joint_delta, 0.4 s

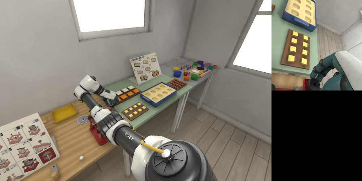R joints 55 20 43 -24 -113 107, 498 -519 219, 0 0 -100, -67 -75 0, 22, tips 14 26 125, 24 62 126, 6 64 126, -10 40 66, -21 39 59. Torso joints 445. Base. Camera 39 -81 746, 43 -71 -56, -86 -52 0

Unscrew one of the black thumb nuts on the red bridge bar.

R481501535498502464484t501512498i499497498m499494498r500500495l501501496 B500500500
